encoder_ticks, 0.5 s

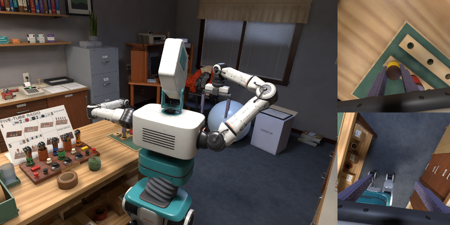R joints 148 36 -108 103 -42 98 -117, 340 -150 406, 0 0 -100, 0 -100 0, 128. L joints 43 79 -48 86 -98 85 -53, 409 539 59, 0 0 -100, 85 53 0, 36. Torso joints 384. Base. Camera -876 -411 884, 85 38 -37, 43 -90 5
3731,2455,816,3221,1572,3164,717,128,2536,2949,1508,3032,937,3020,1441,36,384,0,0,2048

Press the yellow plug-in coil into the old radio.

3731,2455,816,3221,1572,3164,717,128,2657,2964,1359,3032,964,2993,1444,26,384,0,0,2048
